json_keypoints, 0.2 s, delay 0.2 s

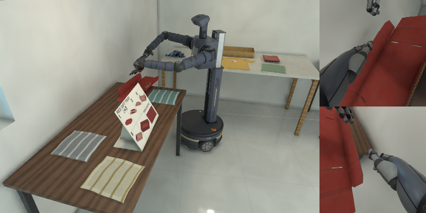R 628 -206 884, 9 5 -99, 97 24 10, 0, tips 64 96 80, 23 80 105, 5 84 111, -13 79 106, -32 68 91. L 686 69 885, 1 -4 -100, -36 93 -4, 28, tips 56 -104 74, 26 -141 100, 5 -153 102, -18 -144 97, -39 -121 88. Base. Camera 919 1997 1703, -19 -85 -50, -97 22 -1
{"right": {"points": [617.5, -212.3, 1003.7, 618.3, -208.8, 883.4, 637.7, -204.0, 885.3], "thumb": [64.2, 95.8, 79.7], "index": [22.8, 80.4, 105.0], "middle": [4.8, 84.4, 111.2], "ring": [-12.8, 78.6, 105.6], "little": [-32.2, 68.4, 90.8]}, "left": {"points": [684.9, 73.2, 1004.6, 677.4, 91.3, 883.7, 694.8, 46.2, 885.6], "thumb": [55.9, -103.9, 74.3], "index": [26.2, -141.4, 99.8], "middle": [4.8, -153.1, 102.4], "ring": [-17.6, -144.4, 97.4], "little": [-39.2, -120.6, 88.3]}, "base": [0.0, 0.0, 0.000]}

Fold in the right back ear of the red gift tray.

{"right": {"points": [596.0, -231.4, 999.9, 596.3, -231.0, 879.5, 615.1, -224.3, 881.3], "thumb": [63.6, 96.3, 79.1], "index": [23.4, 79.5, 104.6], "middle": [4.7, 84.1, 111.5], "ring": [-12.8, 78.1, 105.6], "little": [-32.3, 68.4, 90.8]}, "left": {"points": [693.5, 68.1, 1003.2, 686.8, 87.4, 882.5, 703.1, 42.0, 884.0], "thumb": [55.9, -104.0, 74.2], "index": [27.1, -143.2, 97.1], "middle": [4.9, -152.2, 103.2], "ring": [-17.5, -144.4, 97.8], "little": [-40.2, -122.9, 85.1]}}
